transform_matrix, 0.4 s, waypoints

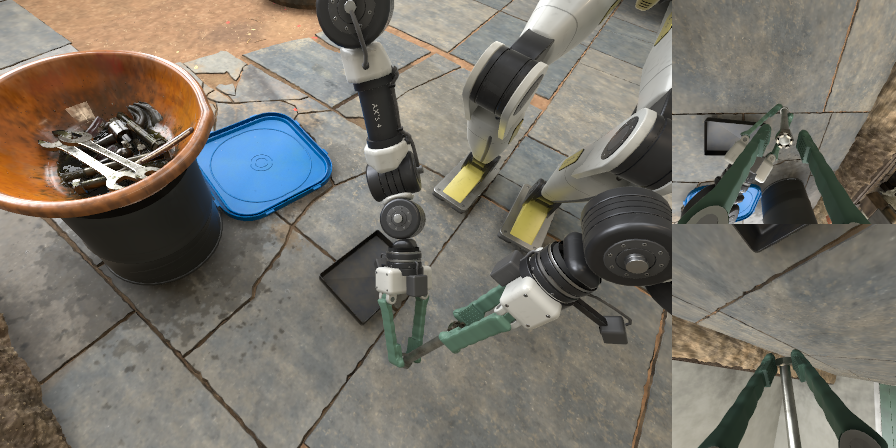R 575 15 114, 62 57 -54, -78 54 -33, 23. L 537 47 257, 27 -19 -94, 96 -4 28, 41. Camera 793 -37 747, -47 -29 -83, -62 78 8
right matrix: -0.102 -0.775 0.623 0.575 -0.623 0.538 0.568 0.015 -0.776 -0.330 -0.538 0.114; gripper: 0.023
left matrix: 0.092 0.958 0.272 0.537 0.982 -0.041 -0.186 0.047 -0.167 0.284 -0.944 0.257; gripper: 0.041

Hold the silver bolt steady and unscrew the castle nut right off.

right matrix: -0.103 -0.775 0.623 0.575 -0.621 0.539 0.569 0.014 -0.777 -0.328 -0.537 0.115; gripper: 0.000
left matrix: 0.814 0.516 0.266 0.537 0.570 -0.799 -0.193 0.046 0.113 0.309 -0.944 0.257; gripper: 0.040
